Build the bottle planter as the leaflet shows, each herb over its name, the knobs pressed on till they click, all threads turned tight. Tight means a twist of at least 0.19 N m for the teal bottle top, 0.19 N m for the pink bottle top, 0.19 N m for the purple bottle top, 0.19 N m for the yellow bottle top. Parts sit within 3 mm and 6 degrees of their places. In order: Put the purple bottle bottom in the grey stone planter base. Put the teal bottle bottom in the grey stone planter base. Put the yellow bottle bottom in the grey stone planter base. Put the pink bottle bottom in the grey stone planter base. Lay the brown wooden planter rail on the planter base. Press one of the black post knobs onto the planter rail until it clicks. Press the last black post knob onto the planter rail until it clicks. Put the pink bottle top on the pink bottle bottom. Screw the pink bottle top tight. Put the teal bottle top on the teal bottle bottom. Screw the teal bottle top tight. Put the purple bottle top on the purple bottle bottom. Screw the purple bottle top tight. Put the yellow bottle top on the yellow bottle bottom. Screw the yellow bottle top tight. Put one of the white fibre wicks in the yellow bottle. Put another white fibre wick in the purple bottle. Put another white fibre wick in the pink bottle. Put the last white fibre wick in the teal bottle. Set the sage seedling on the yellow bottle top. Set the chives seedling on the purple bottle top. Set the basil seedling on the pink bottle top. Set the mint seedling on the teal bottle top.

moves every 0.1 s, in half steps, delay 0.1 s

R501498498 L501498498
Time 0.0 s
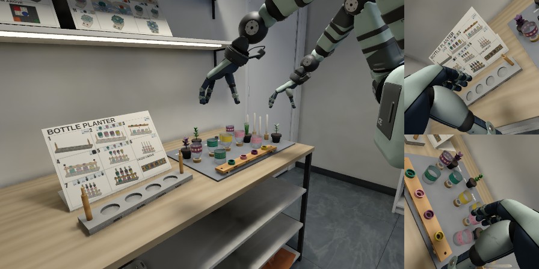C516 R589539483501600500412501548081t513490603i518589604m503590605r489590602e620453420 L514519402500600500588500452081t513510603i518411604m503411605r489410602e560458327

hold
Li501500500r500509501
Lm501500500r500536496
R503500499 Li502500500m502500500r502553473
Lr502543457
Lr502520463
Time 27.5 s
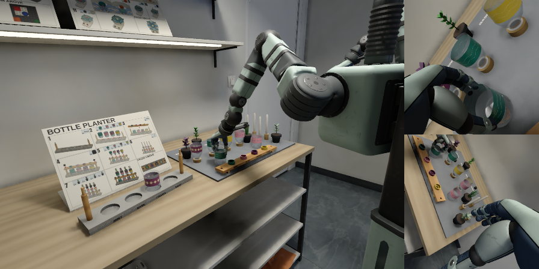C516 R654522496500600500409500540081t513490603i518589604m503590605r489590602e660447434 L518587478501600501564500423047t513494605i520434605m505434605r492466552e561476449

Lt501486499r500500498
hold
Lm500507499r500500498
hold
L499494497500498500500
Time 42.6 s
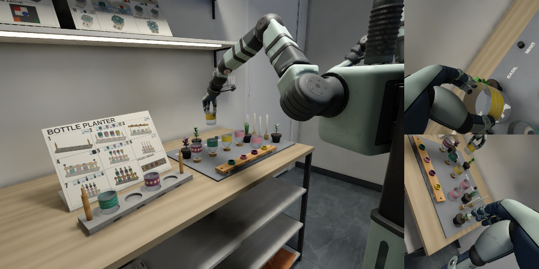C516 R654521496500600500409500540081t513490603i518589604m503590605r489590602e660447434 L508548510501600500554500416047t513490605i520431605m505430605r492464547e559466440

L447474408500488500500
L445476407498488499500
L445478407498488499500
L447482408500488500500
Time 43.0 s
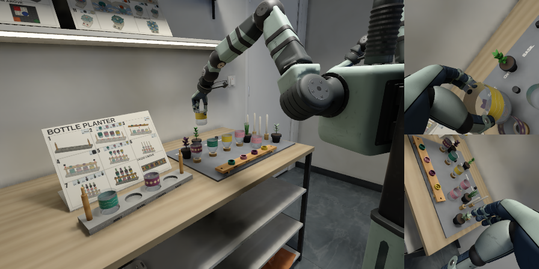C516 R654521496500600500409500540081t513490603i518589604m503590605r489590602e660447434 L496543491501600500562500421047t513490605i520431605m505430605r492464547e555458430

L446484405499488502500
L447488408499490502500
L445492407500490500500
L445498407500488500500
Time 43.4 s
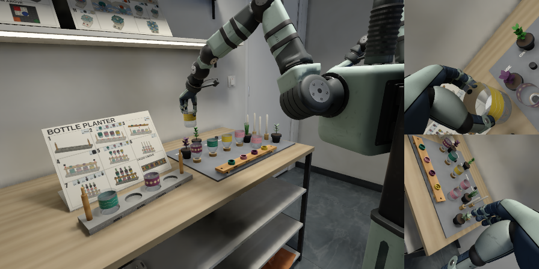C516 R654521496500600500409500540081t513490603i518589604m503590605r489590602e660447434 L484540471500600500568500427047t513490605i520431605m505430605r492464547e551454421

L446504405500488500500
L446516405500488500500e464504475
L449530412498488499500e462516498
L455550423497488501500e454524507
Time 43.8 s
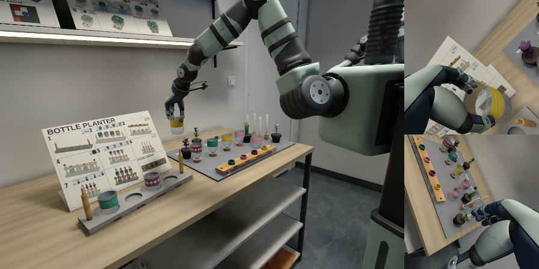C516 R654521496500600500409500540081t513490603i518589604m503590605r489590602e660447434 L472542451501600501574500433047t513490605i520431605m505430605r492464547e543453413

L464568436499488502500e444528503
L474588453500488500500e437538508
L484598470500488500500e438546516
L492602483500488500500e441554523
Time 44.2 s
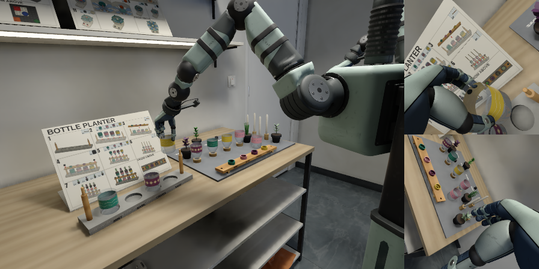C516 R654521496500600500409500540081t513490603i518589604m503590605r489590602e660447434 L464559439501600500580499440047t513490605i520431605m505430605r492464547e532459414

L497596491502490501500e447556524
L501584496501490503500e455554523
L502566497499492502500e469544517
L503534499500496500500e483526510
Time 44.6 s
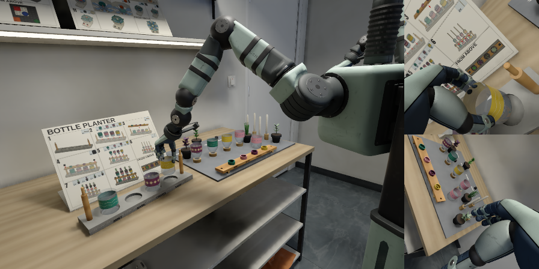C516 R654521496500600500409500540081t513490603i518589604m503590605r489590602e660447434 L463579437500600500584500446047t513490605i520431605m505430605r492464547e520471418

L503508499e494510505
hold
L504498498
hold
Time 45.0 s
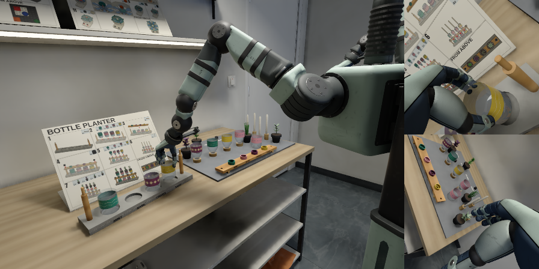C516 R654521496500600500409500540081t513490603i518589604m503590605r489590602e660447434 L463582437500600500585500447047t513490605i520431605m505430605r492464547e518474419

L504502501497500501500
L505506503496500499500
L505508503496500499500
L504508501
